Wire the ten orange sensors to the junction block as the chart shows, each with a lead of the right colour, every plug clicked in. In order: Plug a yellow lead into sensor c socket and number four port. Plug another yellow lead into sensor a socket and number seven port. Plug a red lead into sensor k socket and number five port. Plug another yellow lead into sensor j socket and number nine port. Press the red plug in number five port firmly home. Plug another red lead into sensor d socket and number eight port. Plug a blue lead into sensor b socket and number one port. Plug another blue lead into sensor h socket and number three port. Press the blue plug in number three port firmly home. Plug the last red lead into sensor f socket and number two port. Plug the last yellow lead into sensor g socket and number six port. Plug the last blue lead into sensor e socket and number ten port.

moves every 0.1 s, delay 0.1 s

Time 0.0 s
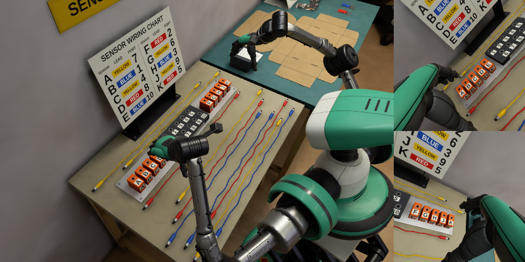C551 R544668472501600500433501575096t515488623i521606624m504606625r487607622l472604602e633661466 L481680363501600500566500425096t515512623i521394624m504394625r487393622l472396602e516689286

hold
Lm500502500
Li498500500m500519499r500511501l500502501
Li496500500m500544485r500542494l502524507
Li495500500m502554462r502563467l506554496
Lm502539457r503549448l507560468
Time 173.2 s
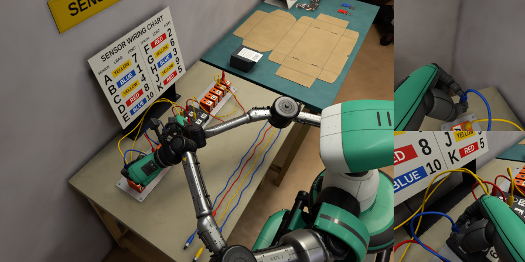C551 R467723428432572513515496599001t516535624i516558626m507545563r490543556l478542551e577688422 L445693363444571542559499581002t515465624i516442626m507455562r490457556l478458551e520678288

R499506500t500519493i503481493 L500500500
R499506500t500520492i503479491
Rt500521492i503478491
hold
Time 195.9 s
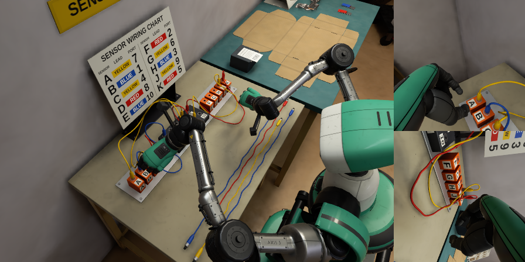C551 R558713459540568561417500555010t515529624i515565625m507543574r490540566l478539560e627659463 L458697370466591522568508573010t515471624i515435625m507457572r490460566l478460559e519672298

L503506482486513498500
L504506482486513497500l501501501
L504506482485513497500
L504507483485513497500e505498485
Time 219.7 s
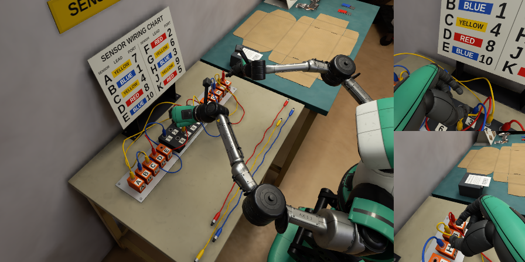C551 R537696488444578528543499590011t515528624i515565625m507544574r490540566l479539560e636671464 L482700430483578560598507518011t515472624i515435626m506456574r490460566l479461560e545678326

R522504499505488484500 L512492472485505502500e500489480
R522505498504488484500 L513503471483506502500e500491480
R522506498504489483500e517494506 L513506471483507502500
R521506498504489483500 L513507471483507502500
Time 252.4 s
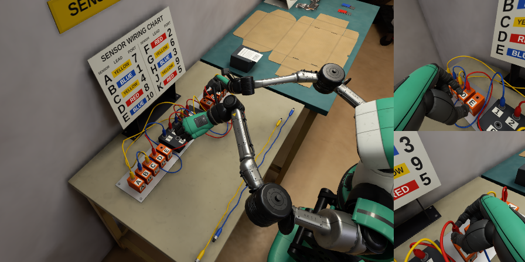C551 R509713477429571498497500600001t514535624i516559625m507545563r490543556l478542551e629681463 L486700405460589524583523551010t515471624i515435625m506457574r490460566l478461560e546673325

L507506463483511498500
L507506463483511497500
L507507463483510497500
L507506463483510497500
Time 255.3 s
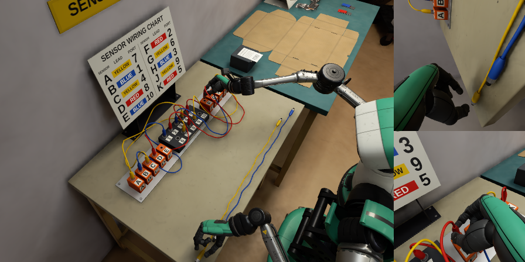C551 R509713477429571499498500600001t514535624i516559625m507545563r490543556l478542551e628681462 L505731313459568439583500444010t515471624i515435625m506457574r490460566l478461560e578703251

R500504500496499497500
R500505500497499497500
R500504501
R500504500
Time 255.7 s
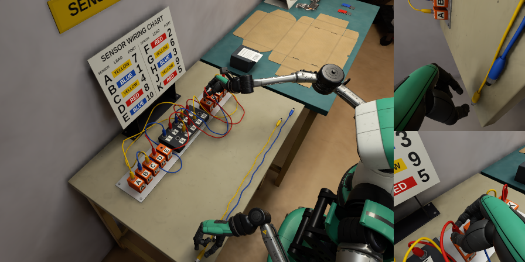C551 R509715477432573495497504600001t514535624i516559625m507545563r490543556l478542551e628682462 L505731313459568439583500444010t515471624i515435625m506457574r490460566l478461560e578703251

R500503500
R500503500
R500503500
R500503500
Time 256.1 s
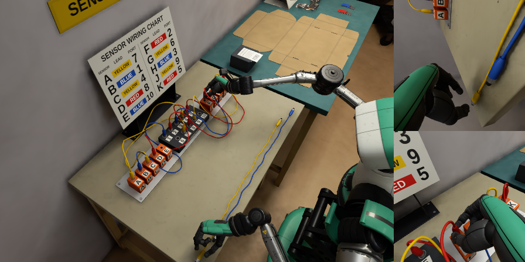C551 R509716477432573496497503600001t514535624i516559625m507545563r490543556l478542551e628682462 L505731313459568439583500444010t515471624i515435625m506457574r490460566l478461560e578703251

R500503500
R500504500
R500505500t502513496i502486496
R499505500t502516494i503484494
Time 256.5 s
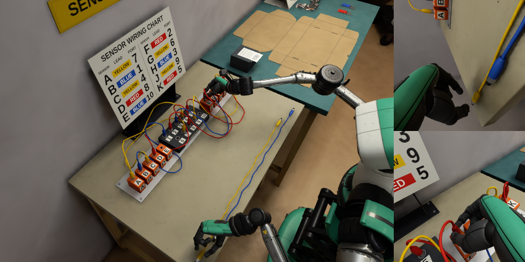C551 R509717477432573496497503600001t515535624i516559625m507545563r490543556l478542551e628682462 L505731313459568439583500444010t515471624i515435625m506457574r490460566l478461560e578703251

R499506500t502519493i503482493
R499506500t502521492i503479491
R499506500t502523491i503477490
Rt502525490i504476489
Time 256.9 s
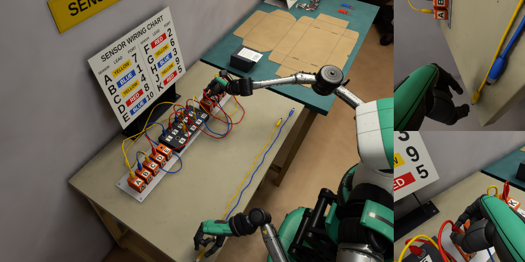C551 R509718477432573496497503600001t515535624i517558625m507545563r490543556l478542551e627683462 L505731313459568439583500444010t515471624i515435625m506457574r490460566l478461560e578703251

R499505500
Rt502525490
hold
Rt503527488i503474487
R501505500t503529487i504472486e500498500
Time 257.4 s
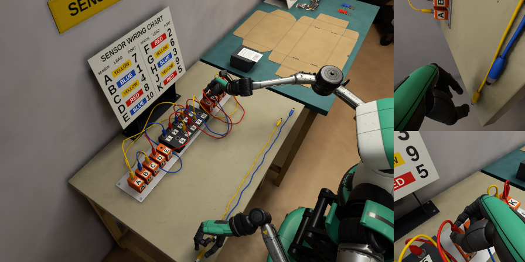C551 R509718477432573496497503600001t516536624i518558625m507545563r490543556l478542551e627683462 L505731313459568440583500444010t515471624i515435625m506457574r490460566l478461560e578703251

R502506500e501499501
Re502500501
R501508500 L500500501
R500509500499500499500
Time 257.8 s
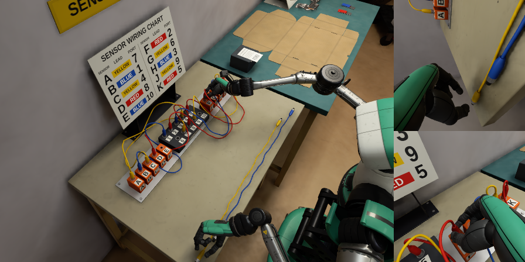C551 R510718477431573496497503600001t516536624i516558625m507545563r490543556l478542551e628682462 L505731313459568440583500444010t515471624i515435625m506457574r490460566l478461560e578702251

R499510500
R499510500
R498511499
R498512499
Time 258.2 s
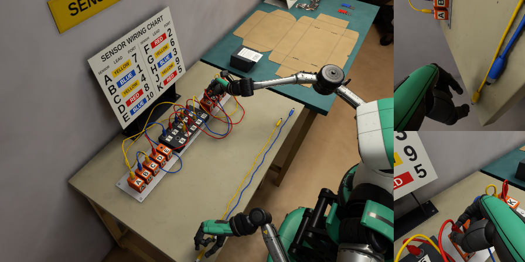C551 R510718477431572496497503600001t516536624i516558625m507545563r490543556l478542551e628682462 L505731313459568440583500444010t515471624i515435625m506457574r490460566l478461560e578702251

R498513499
R499512500
R499511500
R498512500
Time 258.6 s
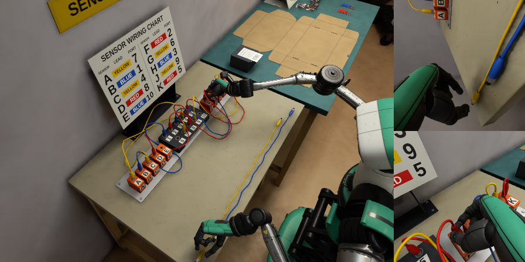C551 R510719477431572496497503600001t517536624i516557625m507545563r490543556l478542551e628683462 L505731313459568440583500444010t515471624i515435625m506457574r490460566l478461560e578702251

R498513500
R498514500
R498515500
hold
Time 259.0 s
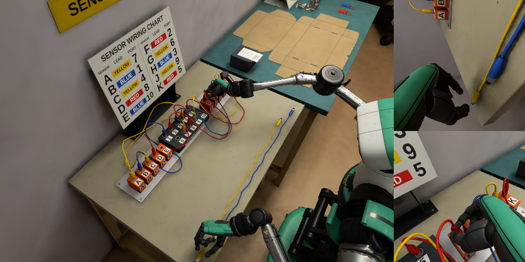C551 R510719477431572496497503600001t517535624i516557625m507545563r490543556l478542551e628683462 L505731313459568440583500444010t515471624i515435625m506457574r490460566l478461560e578702251

hold
R498510500
R498505500
R497501500
R497499500
R497499499
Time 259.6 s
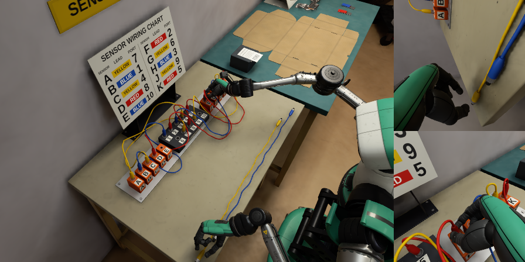C551 R510719477432573496497503600001t516535624i516557625m507545563r490543556l478542551e628683462 L505731313459568439583500444010t515471624i515435625m506457574r490460566l478461560e578703251

hold
hold
hold
R500501500t503527489i505475488r500500501l500500501
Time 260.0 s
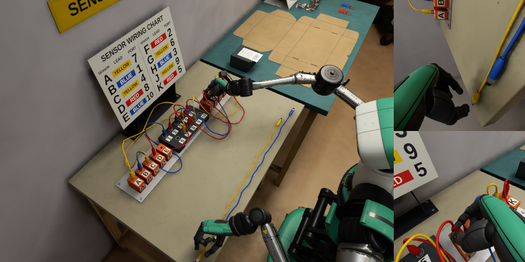C551 R509719477432573496497504600001t515536624i516557625m507545563r490543556l478542551e627683462 L505731313459568439583500444010t515471624i515435625m506457574r490460566l478461560e578702251

Rt501514495i502487495m500500502r500499502l500500503
Rt500499499i500502499m499500506r500498505l501498506
R500501500t500494500i499507500m499499507r500498508l501498507
Rt499493501i499507501
R501498500i499506501r500499505l500499503
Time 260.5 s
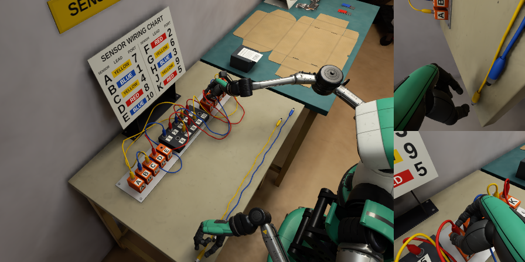C551 R509719477432573495497504600008t515530624i515563625m506544570r490541564l479540558e627683462 L505731313459568439583500444010t515471624i515435625m506457574r490460566l478461560e578702251

R507491501t500498500i500502500m500500502r500500502
R515483501m500500502r500500501
R521471502i500499500m500500503
R524461501
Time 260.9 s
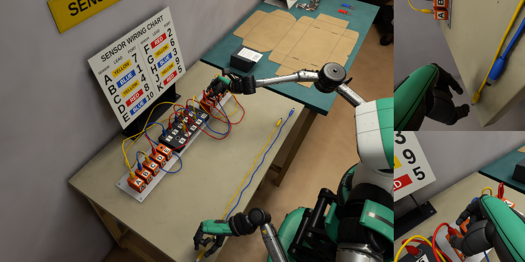C551 R514713477432573495497504600011t515529624i515565625m506544572r490540566l478539559e632680465 L505731313459568439583500444010t515471624i515435625m506457574r490460566l478461560e578702251

R524454500501499498500m500500502
R522454498502498495500
R522469495505495491500
R524489492507493486500
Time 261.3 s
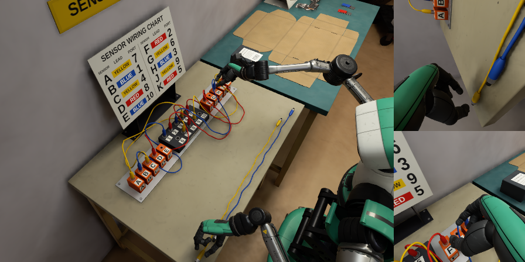C551 R524696477436577496494501600010t515529624i515565625m506544574r490540566l478539559e639672467 L505731313459568439583500444010t515471624i515435625m506457574r490460566l478461560e578702251

R524503491509491484500
R524505491509491484500
R524507490509491484500e509489500
R524507489509491484500e507489499
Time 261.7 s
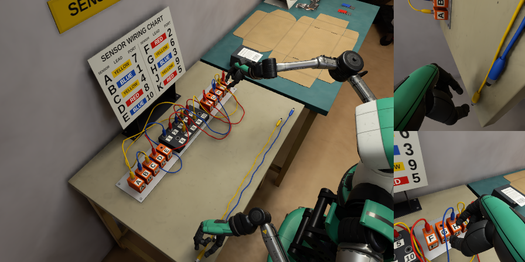C551 R534698473455589500481491598010t515529624i515565625m506544574r490540566l478539559e644669468 L505731313459568439583500444010t515471624i515435625m506457574r490460566l478461560e578702251

R524507489509491483500
R524507490509491483500
R523507490509491484500
R523508489509491484500
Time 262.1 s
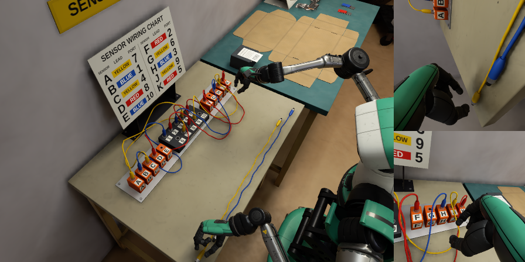C551 R545701469476597508466484593010t515529624i515565625m506544574r490540566l478539559e647666468 L505731313459568439583500444010t515471624i515435625m506457574r490460566l478461560e578702251

R524507489510492484500
R524507489510492484500
R524507489509491484500
R523508489509491483500
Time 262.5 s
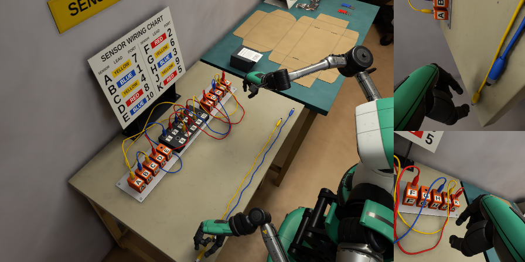C551 R555704465496598519451481585010t515529624i515565625m506544574r490540566l478539559e649663468 L505731313459568439583500444010t515471624i515435625m506457574r490460566l478461560e578702251

R524509489509491483500
R524508489509491484500
R524508489509492484500
R524509489509492484500
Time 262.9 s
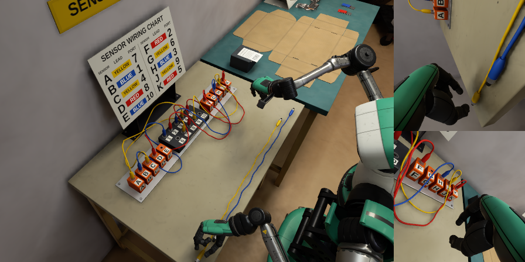C551 R566708461514593533437483576010t515529624i515565625m506544574r490540566l478539559e650661467 L505731313459568439583500444010t515471624i515435625m506457574r490460566l478461560e578702251

R524509488509491483500
R524509489509491483500
R525513489509492484500
R526518488509492485500
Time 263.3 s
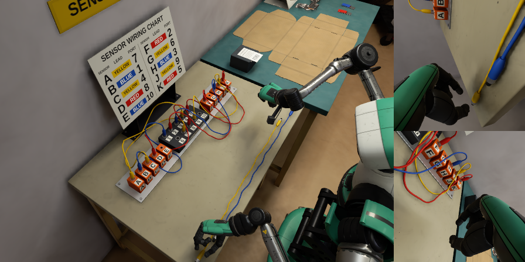C551 R576711457530583547425490565010t515529624i515565625m506544574r490540566l478539559e650660466 L505731313459568439583500444010t515471624i515435625m506457574r490460566l478461560e578702251

R526526488508492486500e497498498
R524532490506494488500
R521533492505496491500
R517529493504497493500
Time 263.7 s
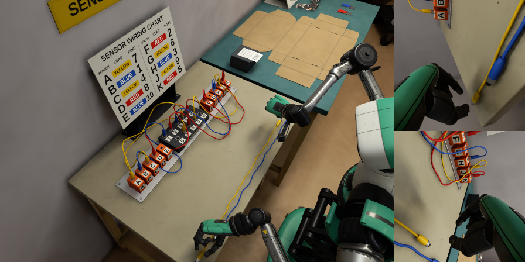C551 R586723454538572558418496557010t515529624i515565625m506544574r490540566l478539559e648660466 L505731313459568439583500444010t515471624i515435625m506457574r490460566l478461560e578702251

R513522494503497494500
R509516496501498496500
R505509498500499498500
hold
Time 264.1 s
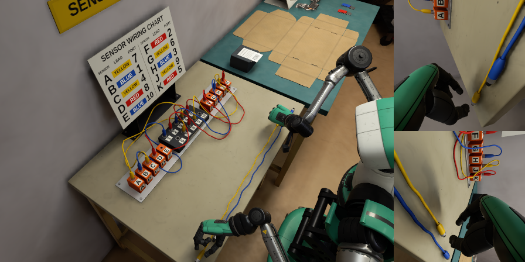C551 R590730452540568561416500555010t515529624i515565625m506544574r490540566l478539559e646662466 L505731313459568439583500444010t515471624i515435625m506457574r490460566l478461560e578702251

hold
hold
R499507500 L500507500
R498514501 L500514500
R498517501 L500517500
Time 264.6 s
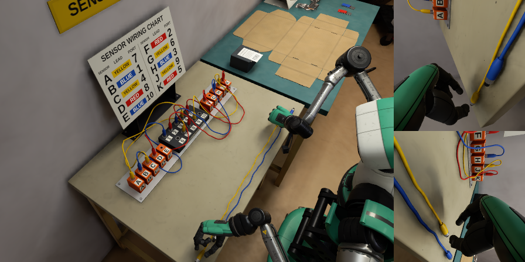C551 R590733452540568561416500555010t515529624i515565625m506544574r490540566l478539559e644664466 L505734313459568439583500444010t515471624i515435625m506457574r490460566l478461560e579702251

R499515501 L500515500
R500512500 L500512500
R501508500 L500508500
R500504500
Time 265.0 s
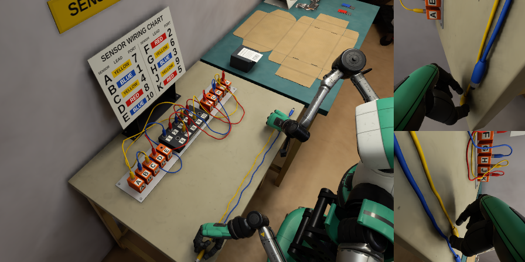C551 R590738452540568561416500555010t514528624i515565625m506544574r490540566l478539559e642666466 L505739313459568439583500444010t515471624i515435625m506457574r490460566l478461560e579702250

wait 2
R501502501t503500501
Rt503502500i500498500 L500501500t501498500i500503500
Rt502505500i500496500 Lt500495500i500505500
Rt502505500i500495500 Li500506500
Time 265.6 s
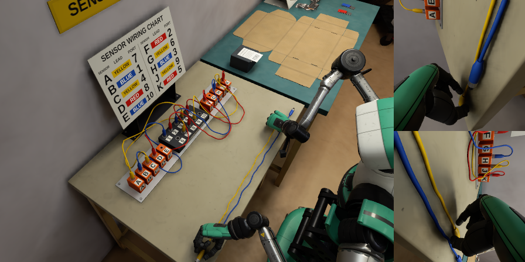C551 R590738452540568561416500555010t513529624i515564625m506544574r490540566l478539559e642666466 L505739313459568439583500444009t514470624i515435626m506457574r490460566l478461560e579702250

Ri501495500 Lt501495500i501507500
Rt501504500i501494500 Lt501496500i501508499
Rt501504500i501494500 Lt500496500i501509499
Rt500502500i501493499 Lt500497499i501507498
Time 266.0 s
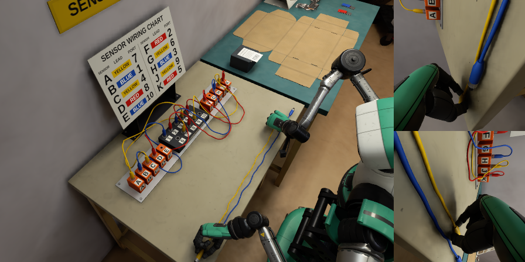C551 R589738452539568562416499555003t515534624i515561626m506544574r490540566l478539559e642666466 L505739313459568440583500444002t515466625i515440627m506457574r490460566l478461560e579702251

Rt501504499i502492498 Lt501489496i502515495m500500498r500500498l501500498
Rt502512496i503485494m500500497r500500498l501501498 Lt503481492i504522491m500500497r500500497
Rt502520492i504478490r500500497 Lt503478491i504523490m500500497r500500497l501499497
Rt502520492i504477490m500500497r500500497l501500497 Li504524490m500500497r500500497
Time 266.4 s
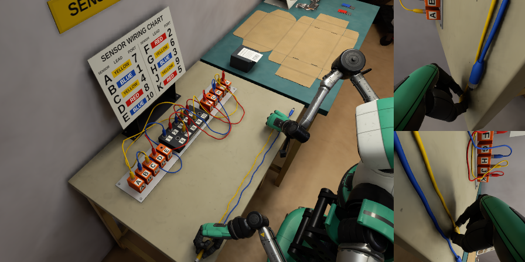C551 R589738452539568562416499555001t515536624i516559626m506544572r490540565l479540558e642666466 L505739313459568440583500444000t515464624i516441626m506457572r490460564l479461558e579702250

Rt502520492m500500497r500500497l500500498 Lt502480492m500500497r500500497l501500498
Rm500500497r500500497l500500498 Lt503480493m500500497r500500497l500500498
R500505499499500499500t503519493i501477490m500500497r500500497l500500498 Lt506481493m500500497r500500497l500500498
Rt505518493m500500497r500500497l500501498
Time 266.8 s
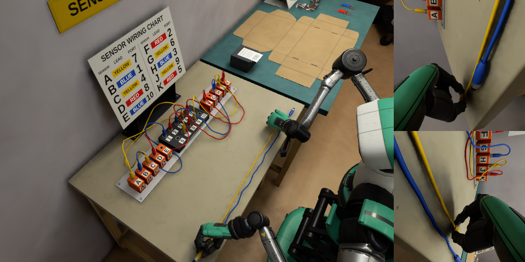C551 R590737453539568562417498555000t513537623i520559626m506544569r490540561l479540555e642666466 L505738313458568440583501444000t512463623i520442626m506456568r490460560l479460555e579702251

Lt508481493m500500497r500499497l500499498
Rt506520492i504478491m500500497r500501497l500501498
hold
Rt504520492m500500497l500501498 Lt508480492m500499498r500499499l500499498
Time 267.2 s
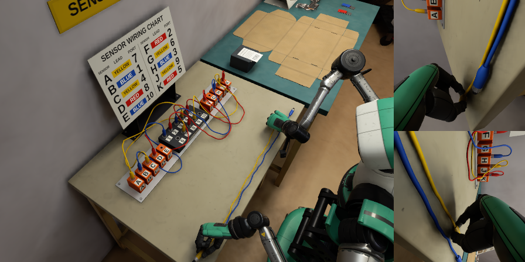C551 R590738452539568562416499555000t515536624i516559626m506544565r490541558l478541553e642666466 L505738313458568440583501444000t513463624i520442626m506456565r490459557l479459552e579702250

Rm500501498r499501499
hold
R500501501 Lt508480492m500499499r499499499
R497494503r500501499l500500499 L498499502
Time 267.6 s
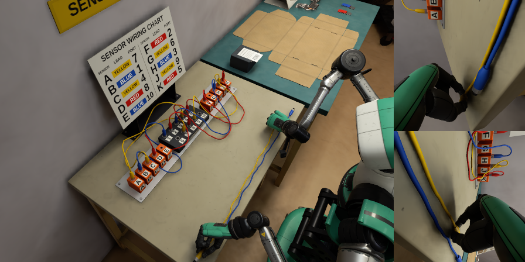C551 R590738452539568562416499555001t515536624i516559626m506545563r490542556l478542552e642666466 L505738313458568440583501444000t514463624i520442626m506455563r490458557l478458551e579702250

R493485506 L494490505
R487472509500501502500t502515495i503483494r500501499 L489477509501500500500
R483462511500502504500t501509497i501489496 L487466512t506484494i498519492r500499499
R480460511499505508500i501489497 L488463521506498500500t504491497i497513495
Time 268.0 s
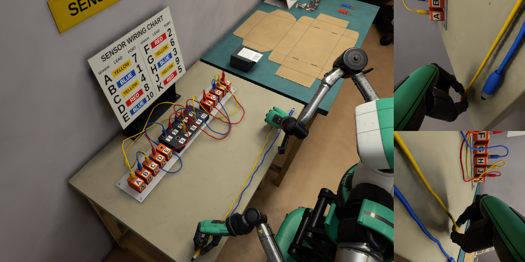C551 R587732454540568561417499555001t516536624i516559626m506545563r490543556l478542551e644664466 L502734315459569440583500444001t516464624i521442626m506455562r490458556l478458551e576701252

R477464511498508512500 L490464530511495499500i499512496
R477470511497510515500 L492467536514493499500t499490497i502510497
R477472510496511517500 L494469537516493498500t498489497
R478473509496511517500 L496471537517493498500e481474525
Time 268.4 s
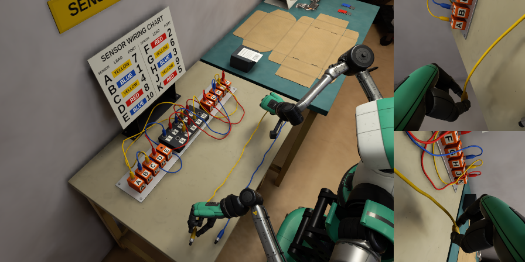C551 R577717459534577554425487565001t516535624i516559626m506545563r490543555l478542551e646660465 L498719328464577448587508451002t520465624i516442626m506455562r490457555l478458551e564689262

R479473508497511517500 L497471537517492498500e483472525
R479474508497511516500 L496471537517492498500
R479473509496511517500 L496471537517493498500t498490497i501511496
R479475509496511517500 L496473537517493499500
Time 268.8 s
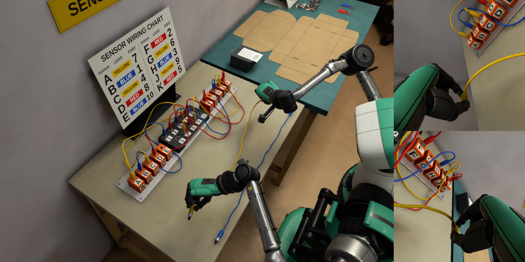C551 R567706462522586545441475577001t515535624i516559626m506545563r490543555l478542551e645659463 L496707344471589465592515464002t519465624i516441626m506455562r490457555l478458551e557679272

R479476509497511517500 L496475537517493499500
R479479509497511516500 L495479537517493498500
R479481510496511516500 L494482536517493498500e492485525
R479486509496510517500 L494486536517492498500e493488523
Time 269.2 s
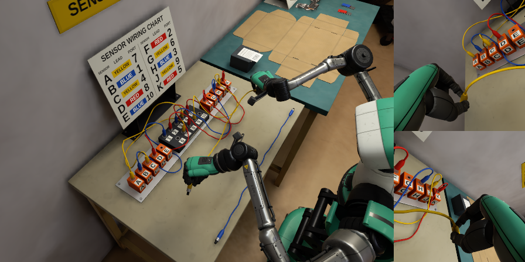C551 R558697465508592537461468586001t515535624i516559626m506545563r490543555l478542551e642658461 L494698360476596484595520478002t517465625i516442626m506455562r490457555l478458551e553672282

R479489510497511517500 L494489535517492498500t499489496i502512496e494490522
R478494510497511517500i502489496 L493494535517493498500t499486495i502514495
R478497510496511517500 L492496534517493499500t500484494i503516494
R478499511496511517500 L492499534517493499500t500482493i503518493
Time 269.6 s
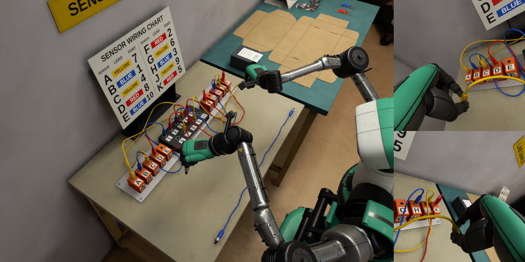C551 R549693469492594532483467593001t515535624i516559626m506545563r490543555l478542551e637660459 L491695375480598504598520493002t516465624i516442626m506455562r490457555l478458551e550669291

R479500511497511516500 L493500534517492499500t501480493i504521492
R479501511497511516500 L493501535518492498500t501479492i504523491
R478501510496510517500i502489496 L492501535518493498500
R478501510496511517500 L492501534517493498500t503479492i500523490
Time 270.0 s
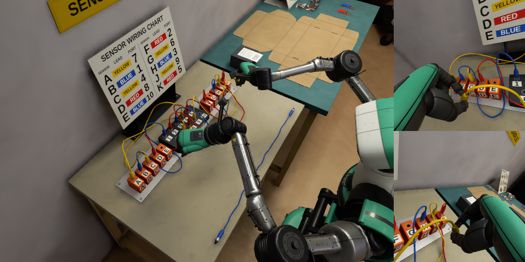C551 R539693474475592530505470595002t515535624i516559626m506545563r490543555l478542551e632664457 L488695390481595526598518509001t514464624i519442626m506455562r490457555l478458551e547670300

R478501510497511517500 L493501534517493499500t506479492e496500523
R478501510497511517500t501511497 L493501535517492499500t506481493i501521491
R479501510496511517500t501513496i501487496 L493501534517492498500t506484495i500517493
R479501510496511517500t502515495i502485495 L493502535517492498500t506482494i501520492
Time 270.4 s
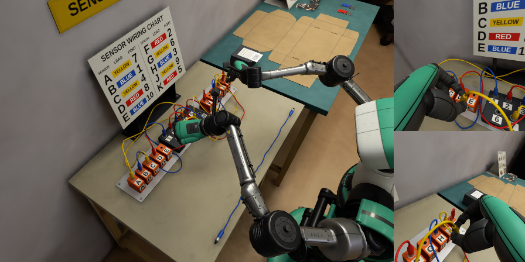C551 R529694478459586530526479594002t515535624i516558626m506545563r490543555l478542551e625667454 L485695405479587545597512523001t514464624i519442626m506455562r490457555l478458551e546671309

R478502510497511516500t503517494i503482493 L492503534517493498500t507479492i502521491
R478502510497511516500t503519493i504480492 L493511532516493499500t505478491i503522490
R478504509497510516500t503521492i503479491 L494522528515494499500i497523489
R482515507497508514500i502479491 L496532519510496499500t508480492i496523488e497513511
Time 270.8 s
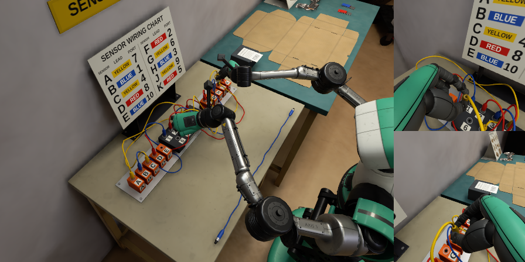C551 R520694482446577533544492590001t515535624i519558626m506545563r490543555l478542551e618672448 L482698419476575561594502534000t512463624i519442626m506455562r490457555l478458551e544676319

R488528505498506510500t504521492 L498536509505498500500t509481493i503520492
R494534503499504505500t504520493i503481492 L500533502t505481493i503518493
R498532501t503513496i502487496 L501529500t501486495i502510496
R500526500t503510497i502491497 L500523499t498489496i501508497
